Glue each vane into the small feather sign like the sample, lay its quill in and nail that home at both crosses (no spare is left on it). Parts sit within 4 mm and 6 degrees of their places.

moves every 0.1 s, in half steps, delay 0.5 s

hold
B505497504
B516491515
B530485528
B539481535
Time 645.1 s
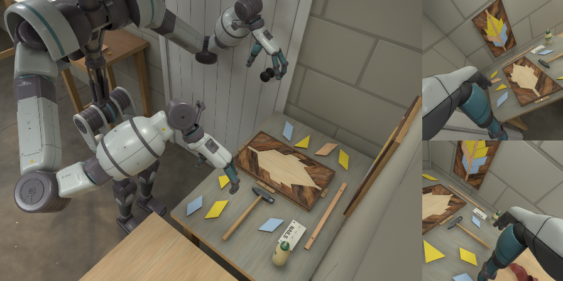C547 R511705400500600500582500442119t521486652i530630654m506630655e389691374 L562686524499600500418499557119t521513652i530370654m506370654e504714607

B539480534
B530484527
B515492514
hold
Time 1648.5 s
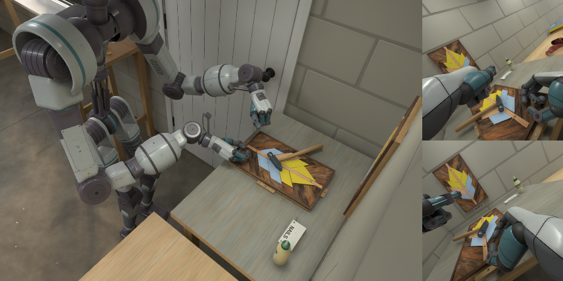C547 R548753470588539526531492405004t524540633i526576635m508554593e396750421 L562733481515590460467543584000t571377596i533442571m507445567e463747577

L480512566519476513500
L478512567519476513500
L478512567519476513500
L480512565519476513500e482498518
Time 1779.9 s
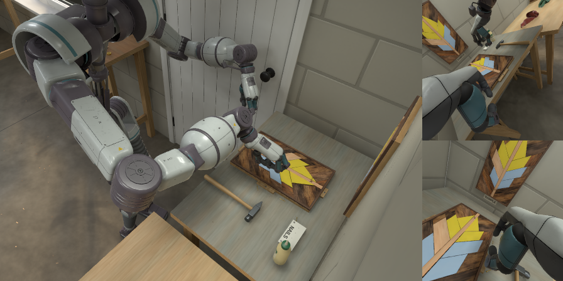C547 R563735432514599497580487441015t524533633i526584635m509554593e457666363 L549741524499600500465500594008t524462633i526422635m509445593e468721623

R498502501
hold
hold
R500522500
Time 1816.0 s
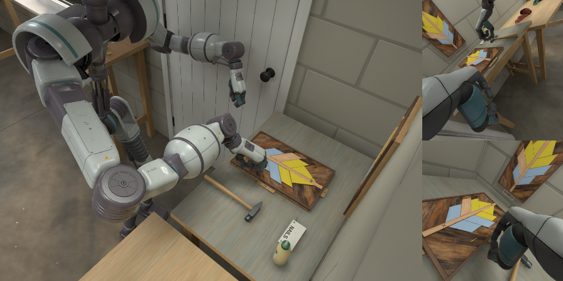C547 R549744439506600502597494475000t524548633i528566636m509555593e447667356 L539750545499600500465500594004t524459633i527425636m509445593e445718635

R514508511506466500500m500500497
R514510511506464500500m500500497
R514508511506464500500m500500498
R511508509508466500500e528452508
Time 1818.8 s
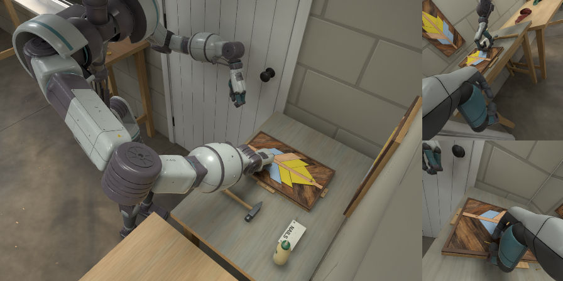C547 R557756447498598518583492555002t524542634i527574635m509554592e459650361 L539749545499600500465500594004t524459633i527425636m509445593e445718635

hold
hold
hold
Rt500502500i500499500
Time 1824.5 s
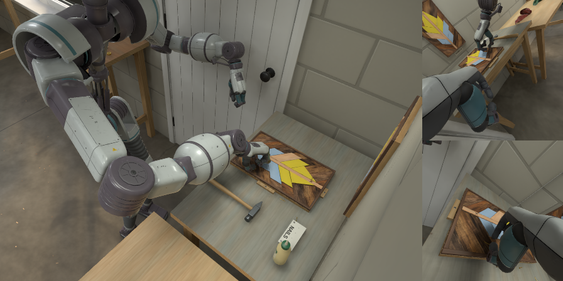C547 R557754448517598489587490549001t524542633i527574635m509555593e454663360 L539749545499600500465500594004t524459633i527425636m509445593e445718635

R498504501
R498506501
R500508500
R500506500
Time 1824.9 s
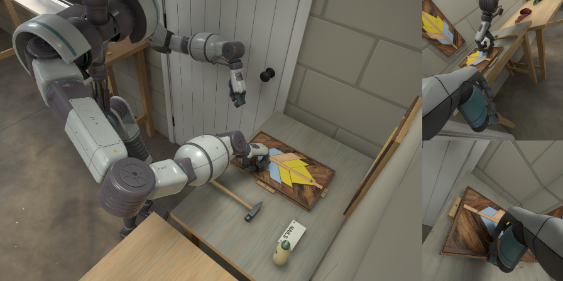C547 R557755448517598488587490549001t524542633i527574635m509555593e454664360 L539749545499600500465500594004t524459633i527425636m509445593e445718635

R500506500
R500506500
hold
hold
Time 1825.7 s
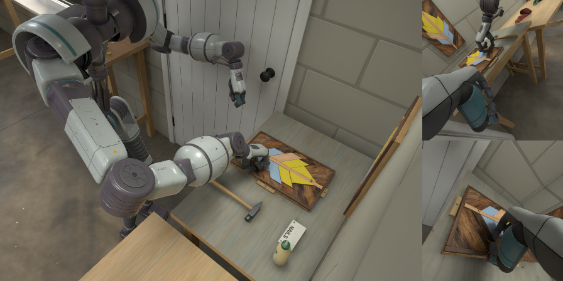C547 R557757448518598489587490549001t524542633i527574635m509555593e453665360 L538749545499600500465500594004t524459633i527425636m509445593e445718635

Rt500504500i500495500
R500506500t500503500i500495500
Rt500503500
Rt500500499i500499500
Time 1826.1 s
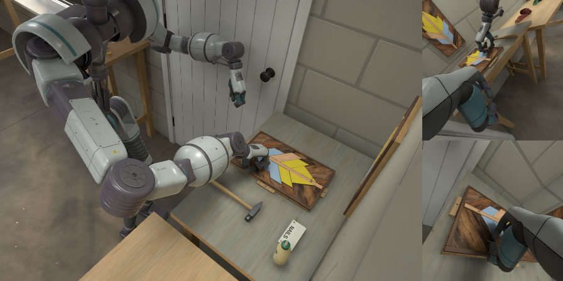C547 R557757448518598489587490549000t524545633i527572635m509555593e453665360 L538750545499600500465500594004t524459633i527425636m509445593e445718635

Rt501502498i501498499m500500497
Rt501503498m500499496
Ri500498499m500499496
Rm500500496
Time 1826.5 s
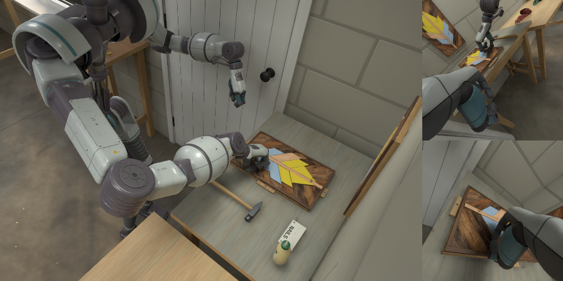C547 R557757448518598489587490549000t524549634i528567635m509554593e453665360 L539750545499600500465500594004t524459633i527425636m509445593e445718635

Rm500500496
Rm500500496
Rm500500496
hold
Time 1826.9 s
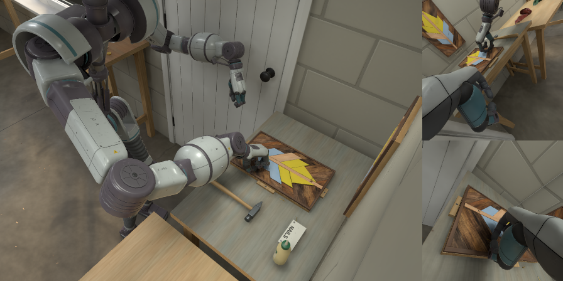C547 R557757448518598489587490549000t524549633i528567634m509554589e453665360 L539749545499600500465500594004t524459633i527425636m509445593e445718635

Rm500501497
hold
hold
R500502500
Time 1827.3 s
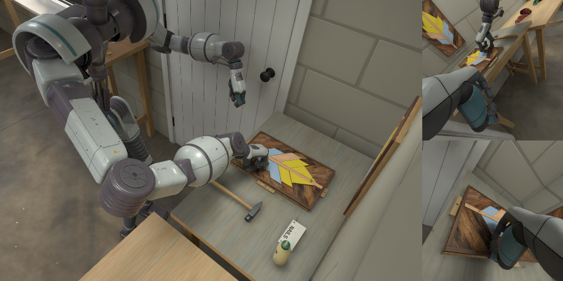C547 R557757448518598489587490549000t524549633i528567634m509554584e453665360 L539749545499600500465500594004t524459633i527425636m509445593e445718635

hold
hold
R499500498
hold
R500500500
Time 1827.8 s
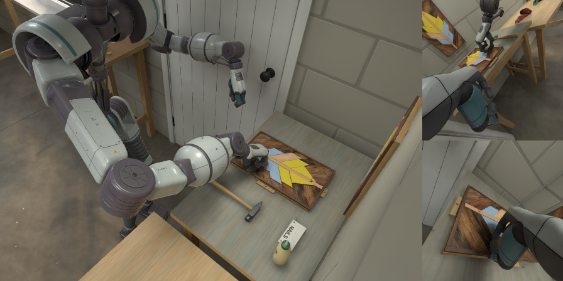C547 R557757448517598489587490549000t524549633i528567634m509555581e453665360 L539749545499600500465500594004t524459633i527425636m509445593e445718635

hold
hold
R500498500
hold
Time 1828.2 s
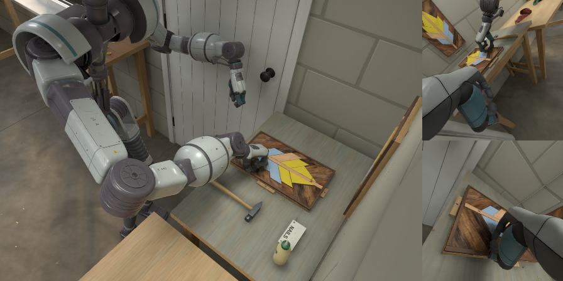C547 R557757448517598489587490549000t524549633i528568635m509555581e453665360 L539749545499600500465500594004t524459633i527425636m509445593e445718635

R500496500
hold
R500496500
R500494500
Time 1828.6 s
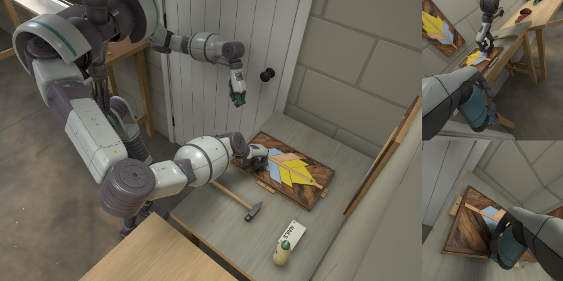C547 R557757448517598488587490549000t524549633i528568635m509555581e453665360 L539749545499600500465500594004t524459633i527425636m509445593e445718635

R500492500
R500494500
R500494500
R500494500
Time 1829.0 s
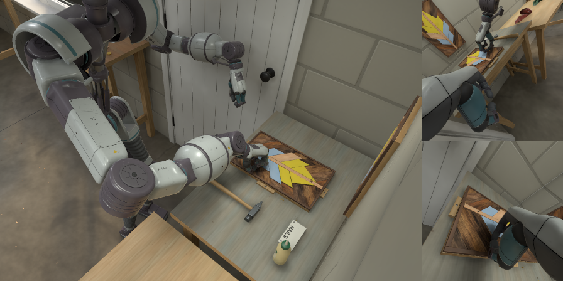C547 R557756448517598489587490549000t524549633i528568635m509555581e453665360 L539749545499600500465500594004t524459633i527425636m509445593e445718635

R500494500
R500494500
hold
hold
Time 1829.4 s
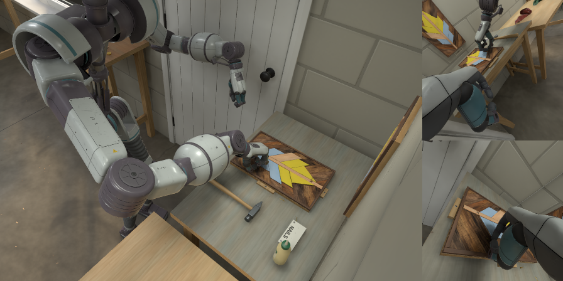C547 R557754448518598489587490549000t524549633i528568635m509555581e453664360 L539749545499600500465500594004t524459633i527425636m509445593e445718635

hold
R500498506500488500500
R502498514499478502500e520460504
R503498518499474502500e530448510
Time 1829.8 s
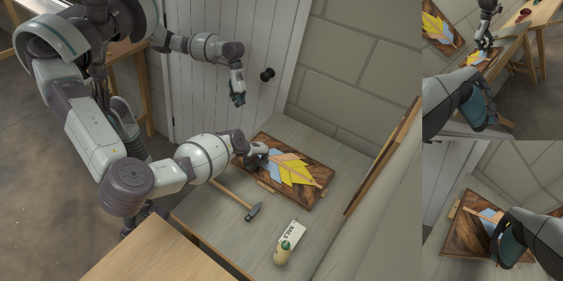C547 R557753448518598488587490549000t524549633i528568635m509555581e453663359 L539749545499600500465500594004t524459633i527425636m509445593e445718635

R503498518499472502500e531448512
R501500518499472502500e531448514
R503496516499474502500
R501498518499474504500
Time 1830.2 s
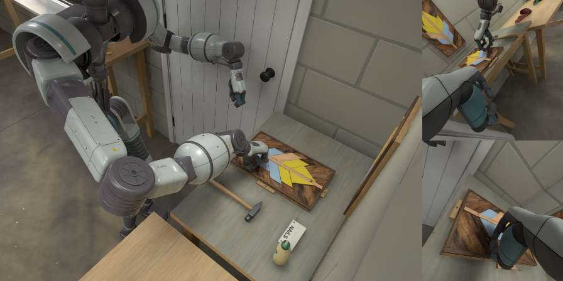C547 R557753449518598489583491556000t524549633i528568635m509555581e455660360 L539749545499600500465500594004t524459633i527425636m509445593e445718635

R501498516499474504500
R503498518499474504500e550422541
R503498518499474502500e547428546
R504498513499476502500e536452537
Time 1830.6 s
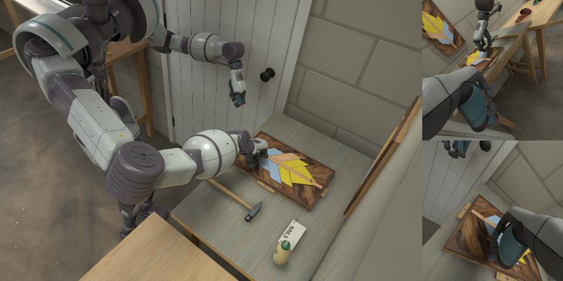C547 R557752453519598491570493571000t524549633i528568635m509555581e462649363 L539749545499600500465500594004t524459633i527425636m509445593e445718635

R503498512499478502500
R500502515501478502500
R499500517501476502500
R502498514499474502500
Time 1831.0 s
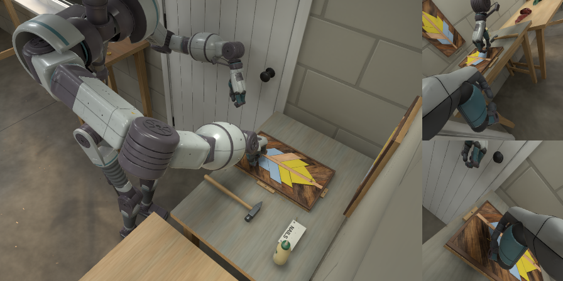C547 R558752457518598494554495584000t524549633i528568635m509555581e472634371 L539750545499600500465500594004t524459633i527425636m509445593e445718635

R503498516499474502500
R504500520499474502500
R504500520499472502500e506540513
R503500518499472502500e509532516
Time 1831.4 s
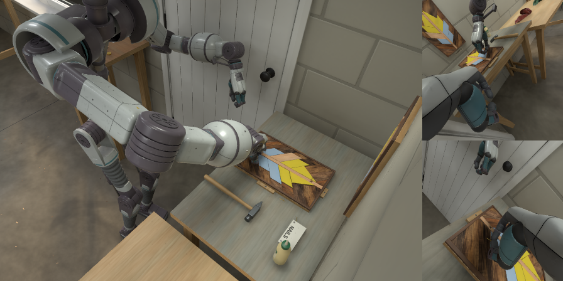C547 R558752460518598496539496592000t524549633i528568635m509555581e471640371 L539750545499600500465500594004t524459633i527425636m509445593e445718635

R503500516499474502500e512528519
R501502516499474502500e515526521
R503502518499474502500e518522524
R503502518499474502500e519520528
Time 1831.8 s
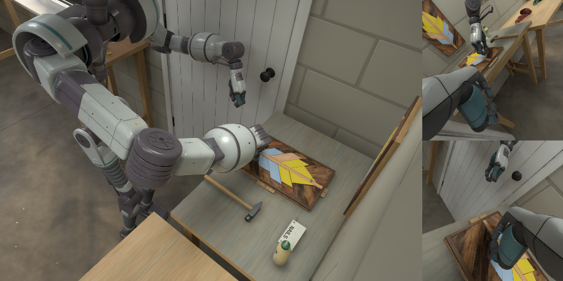C547 R559752464516599499520498598000t524549633i528568635m509555581e471651372 L539749545499600500465500594004t524459633i527425636m509445593e445718635

R503500518499474502500e519514530
R503502518499474502500t500502499i501497499m500500499e522514531
R503504518499474502500e524514532
R505502517499474502500
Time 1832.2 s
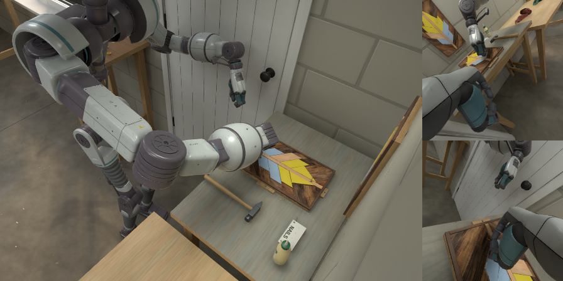C547 R559752468515599501500499600000t524549633i528568635m509555581e474656376 L539750545499600500465500594004t524459633i527425636m509445593e445718635

R503500518499474502500
R501502518497474503500
R503502518497474503500
R505500517499474502500
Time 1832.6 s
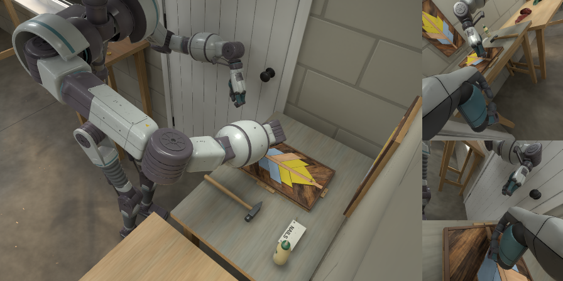C547 R559752472513599503481500598000t524549633i528567635m509555581e478660383 L539750545499600500465500594004t524459633i527425636m509445593e445718635

R503504518499474502500e525502541
R503504518498474501500e527498542
R503502518496474501500
R503502518497474503500
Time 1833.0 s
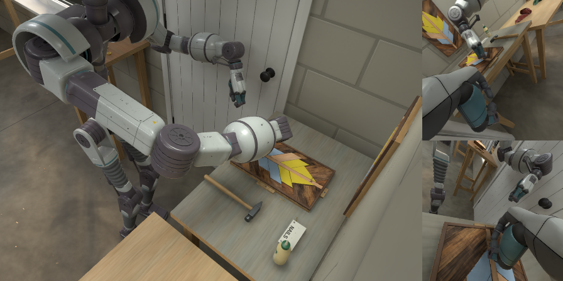C547 R560752476510599504462500592000t524549633i528567635m509555580e483662390 L539749545499600500465500594004t524459633i527425636m509445593e445718635

R503502518499474502500
R502502514499478502500
R500502508
hold
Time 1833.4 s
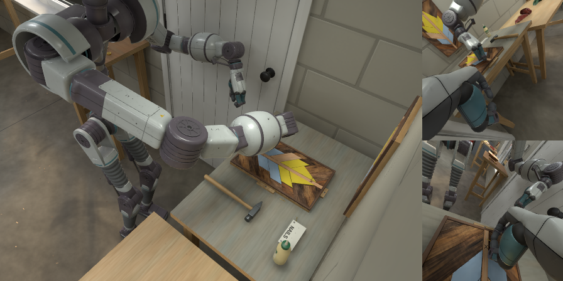C547 R561753479508600505444501583000t524549633i528567635m509555580e488662399 L539749545499600500465500594004t524459633i527425636m509445593e445718635

hold
hold
hold
R500506500
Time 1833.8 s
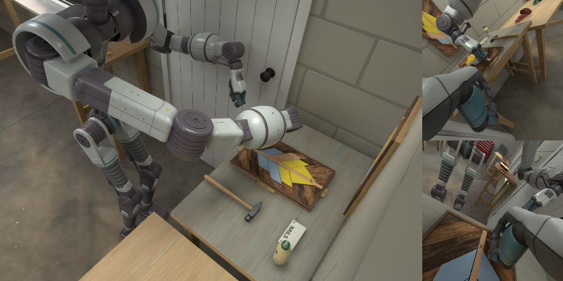C547 R561753482506600505433500574000t524549633i528567635m509555580e491664407 L539750545499600500465500594004t524459633i527425636m509445593e445718635

R500510500
R500512500
R500510500
R500508500
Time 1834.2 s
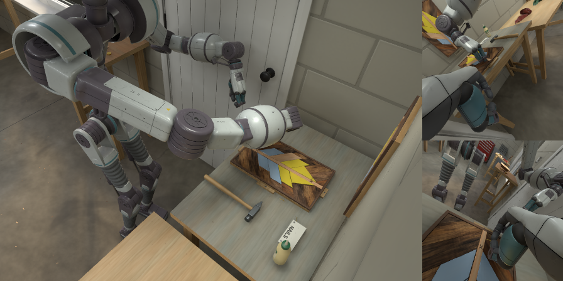C547 R561753482506600505433500574000t524549633i528567635m509555580e491664407 L539749545499600500465500594004t524459633i527425636m509445593e445718635

R500506500
R500504500
R500504500
hold
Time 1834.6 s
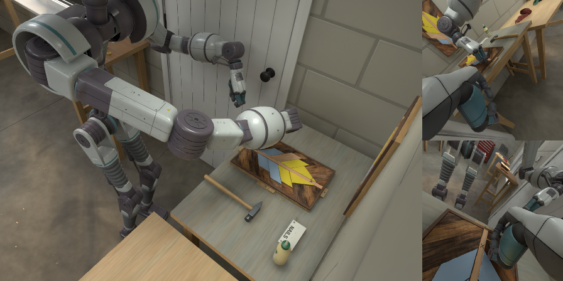C547 R561756482506600505433500574000t524549633i528567635m509555580e491665407 L539749545499600500465500594004t524459633i527425636m509445593e445718635

hold
hold
hold
hold
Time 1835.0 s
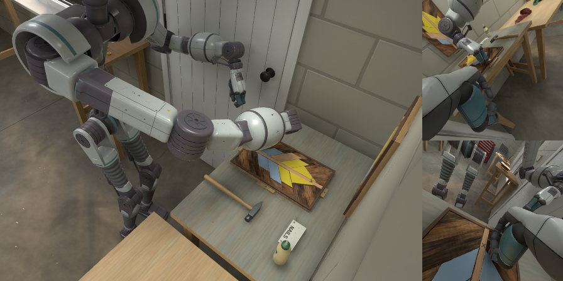C547 R561757482506600505433500574000t524549633i528567635m509555580e491666408 L539749545499600500465500594004t524459633i527425636m509445593e445718635

R502500499
hold
hold
hold
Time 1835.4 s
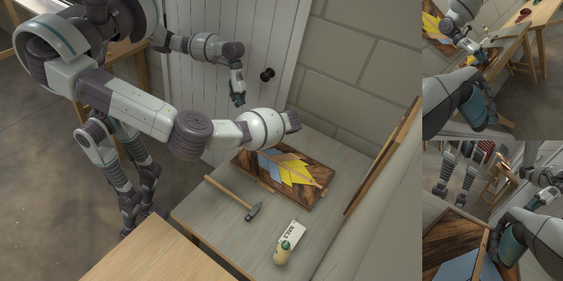C547 R561757482506600505433500574000t524549633i528567635m509555580e491666408 L539749545499600500465500594004t524459633i527425636m509445593e445718635

Rt500501499i500499499
Rt501500500i500499500
Rt500499500i500501500
Rt500498500i500503500m500500503
Rt500494500i499507500m500499507
Rm500500507
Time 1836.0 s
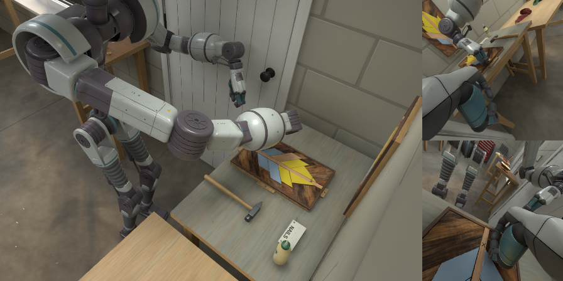C547 R561757482506600505433500574000t524549633i528567635m509555580e491666408 L539749545499600500465500594004t524459633i527425636m509445593e445718635

Rm500500507
Rm499500505
Rm499500504
hold
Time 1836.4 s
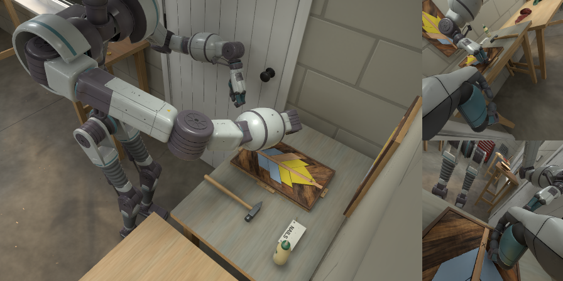C547 R561757482506600505433500574000t524547633i528569635m509555582e491666408 L539749545499600500465500594004t524459633i527425636m509445593e445718635

hold
hold
R500498500e504490499
R500496500e504488499
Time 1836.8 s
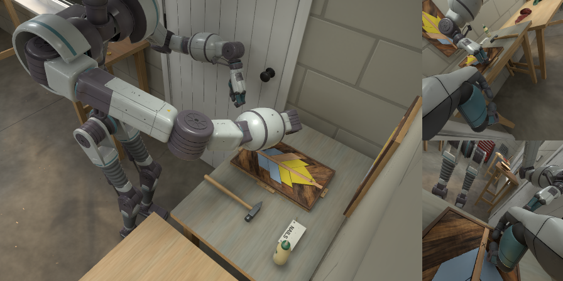C547 R561757482506600505433500574001t524543633i527574635m508554591e491666408 L539749545499600500465500594004t524459633i527425636m509445593e445718635

R500492500e501492498
R498490501
R498488501
R500486500
R506482505
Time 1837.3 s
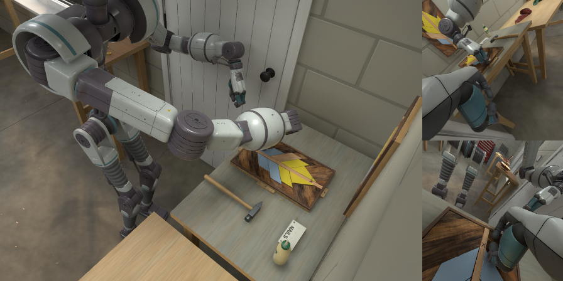C547 R561757482506600505433500574001t524542633i527574635m508554592e491664408 L539750545499600500465500594004t524459633i527425636m509445593e445718635

R507482508
R506488507
hold
R500500500
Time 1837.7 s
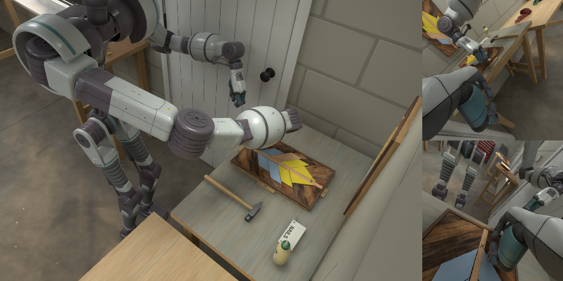C547 R561754482506600505433500574001t524542633i527574635m508554592e491663407 L539749545499600500465500594004t524459633i527425636m509445593e445718635

hold
R500496500
R500480500
R500464500
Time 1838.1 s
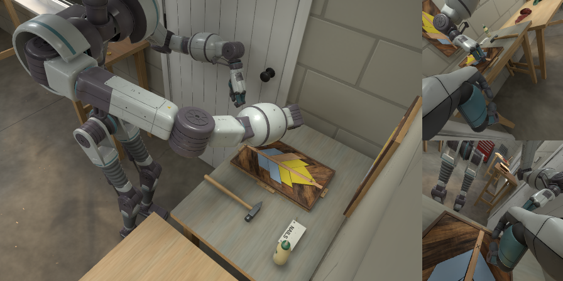C547 R562751483506600505433500574001t524542633i527574635m508554592e492662408 L539749545499600500465500594004t524459633i527425636m509445593e445718635

R501450498e501466489
R501444498e503462489
R505428496e502458487
R505420494e502458487
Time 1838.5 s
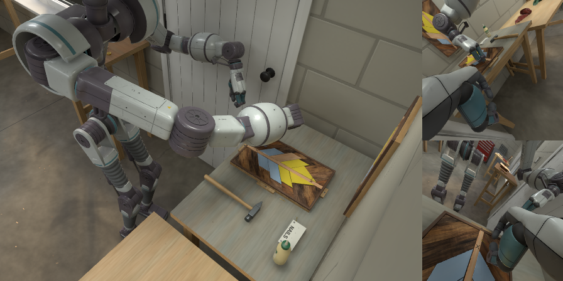C547 R562750483506600505433500574001t524542633i527574635m508554592e492662407 L539750545499600500465500594004t524459633i527425636m509445593e445718635

R507412494e500452487
R507418496e502456491
R503438497e503468495
R504456499
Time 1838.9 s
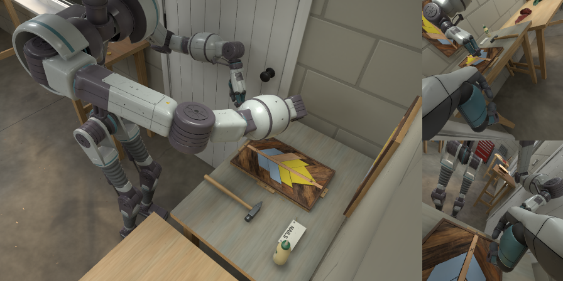C547 R562737483506600505433500574001t524542633i527574635m508554592e492654404 L539750545499600500465500594004t524459633i527425636m509445593e445718635

R504476499
hold
hold
hold
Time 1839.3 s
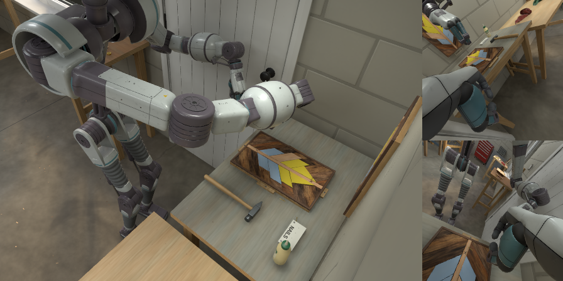C547 R563721482506600505433500574001t524542633i527574635m508554592e492645402 L538750545499600500465500594004t524459633i527425636m509445593e445718635

hold
hold
R499504504498502499500
R501506510498506499500
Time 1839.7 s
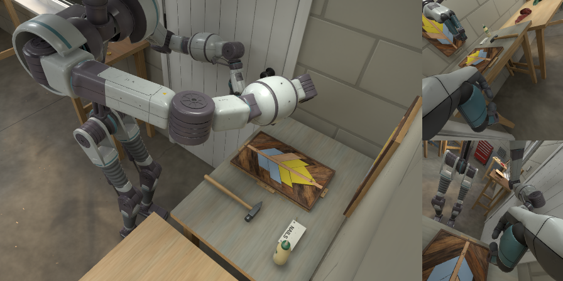C547 R564718482506600505433500574001t524542633i527574635m508554592e492643402 L539750545499600500465500594004t524459633i527425636m509445593e445718635

R501510516498510499500e498514499
R502514520498514499500e497522497
R501516525497518497500e497524497
R503514530497522497500e495524497
R506516534499526496500e493528498
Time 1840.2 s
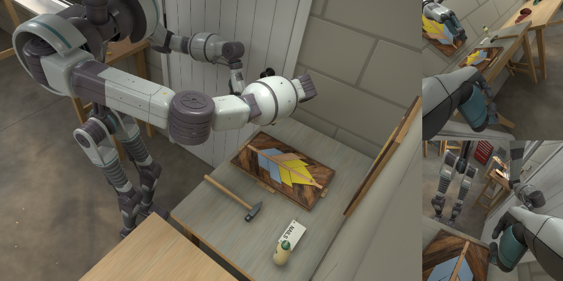C547 R564718482506600504434501575001t524542633i527574635m508554592e492643402 L539749545499600500465500594004t524459633i527425636m509445593e445718635

R507520538501528496500e493536496
R511518538502532493500e492538494
R516516539502536493500e489540493
R523514535504542493500e487542491
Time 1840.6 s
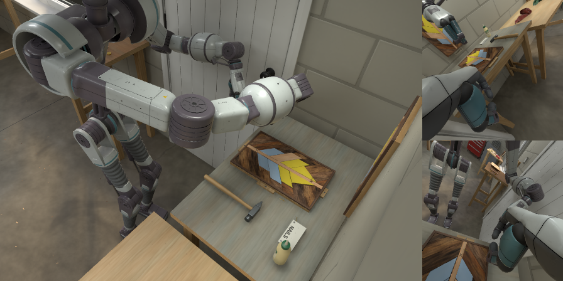C547 R564721487508600501443504582001t524542633i527574635m508554592e492648402 L539749545499600500465500594004t524459633i527425636m509445593e445718635

R529514529508546491500e484546488
R537510520511548488500e479548485
R545510510513550488500e476550482
R555508496517554487500e473552481
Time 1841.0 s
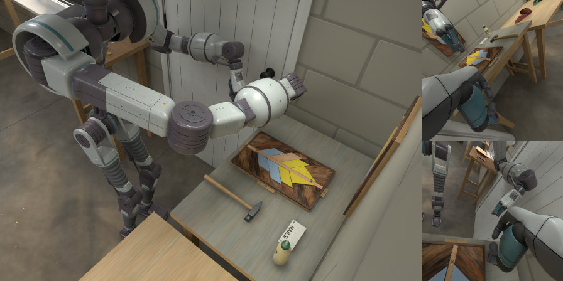C547 R566725495511599498463506593001t524542633i527574635m508554592e490656401 L539750545499600500465500594004t524459633i527425636m509445593e445718635

R563508481519556486500e470552478
R568504467520556484500e467550474
R567502459524554482500e463552473
R565498451527552479500e460552472
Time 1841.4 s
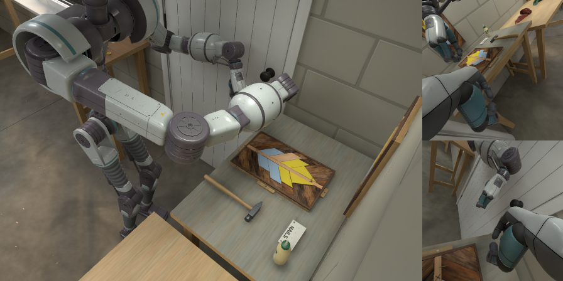C547 R574727501516599499496502600001t524542633i527574635m508554592e487665399 L539749545499600500465500594004t524459633i527425636m509445593e445718635

R561492446529548479500e458550473
R554488442531544478500e457550475
R546486445533538478500e456550478
R536480445533532478500e456546478
